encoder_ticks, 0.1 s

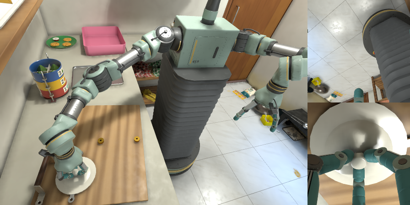R joints 61 60 -55 47 -140 105 -1, 490 -626 41, 0 1 -100, -67 75 1, 17, tips 0 -16 145, 14 8 145, -14 8 145. L joints 101 32 -88 112 -116 114 -47, 438 114 237, 0 0 -100, 0 -100 0, 142, tips 0 82 147, 71 -41 147, -71 -41 147. Torso joints 365. Base. Camera 824 -444 732, -70 20 -69, 18 98 10
2739,2728,1423,2587,459,3245,2033,17,0,-16,145,14,8,145,-14,8,145,3201,2411,1042,3324,727,3348,1513,142,0,82,147,71,-41,147,-71,-41,147,365,0,0,2048

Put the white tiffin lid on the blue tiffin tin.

2737,2732,1424,2596,460,3247,2037,2,0,2,135,-9,-5,129,9,-6,129,3201,2411,1042,3324,727,3348,1513,142,0,82,147,71,-41,147,-71,-41,147,365,0,0,2048
